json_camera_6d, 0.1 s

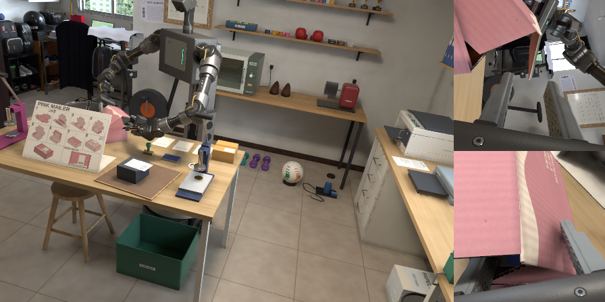R -754 -234 2170, 20 86 -47, -55 -30 -78, 65. L -564 -183 2056, -61 -40 69, 38 -91 -18, 34. Base. Camera 914, 13 -90 -42
{"right": {"position": [-0.754, -0.234, 2.170], "rotation": [0.809, -0.413, -0.418, -0.554, -0.298, -0.778], "gripper": 0.065}, "left": {"position": [-0.564, -0.183, 2.056], "rotation": [-0.696, -0.151, -0.702, 0.381, -0.906, -0.183], "gripper": 0.034}, "base": [0.000, 0.000, 0.000]}

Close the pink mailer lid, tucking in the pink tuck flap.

{"right": {"position": [-0.755, -0.234, 2.170], "rotation": [0.809, -0.412, -0.420, -0.554, -0.294, -0.779], "gripper": 0.065}, "left": {"position": [-0.564, -0.183, 2.057], "rotation": [-0.701, -0.128, -0.702, 0.370, -0.906, -0.204], "gripper": 0.034}, "base": [0.000, 0.000, 0.000]}
